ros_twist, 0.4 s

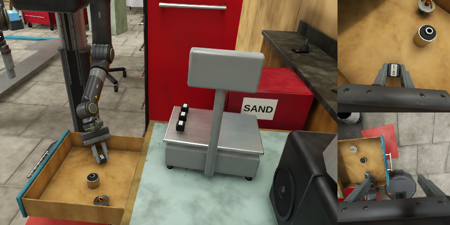R 596 61 444, 0 0 -100, 0 -100 0, 110. L 461 306 28, 43 35 -84, 64 -77 0, 27. Camera 1263 630 754, -86 -6 -51, -9 100 3

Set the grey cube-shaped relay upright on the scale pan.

right_twist: {linear: {x: 0.000, y: 0.000, z: 0.000}, angular: {x: 0.00, y: 0.00, z: 0.00}}
right_gripper: {position: 0.110}
left_twist: {linear: {x: -0.039, y: -0.032, z: 0.080}, angular: {x: 0.01, y: 0.01, z: 0.00}}
left_gripper: {position: 0.000}
